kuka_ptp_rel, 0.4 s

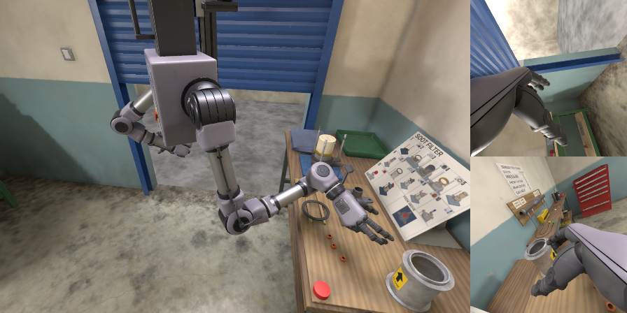R joints 2 13 101 -54 -84 147, 463 -507 1025, 73 -51 -46, -58 -82 0, 88, tips 15 -5 124, 25 98 126, 5 98 126, -11 40 66, -27 38 59. L joints -57 12 115 -43 -111 73, -87 463 889, -83 26 -49, -21 -96 -16, 96, tips 15 12 123, 26 -105 124, 5 -106 125, -16 -106 122, -40 -102 103. Torso joints 518. Base. Camera -112 -737 1543, 33 77 -54, 92 -38 1

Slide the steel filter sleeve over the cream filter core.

R: PTP_REL {A1 -4.35, A2 4.20, A3 1.69, A4 3.49, A5 0.00, A6 3.16}
R: GRIP(88.4)
L: PTP_REL {A1 -0.10, A2 -0.23, A3 -0.03, A4 -0.18, A5 0.14, A6 -0.01}
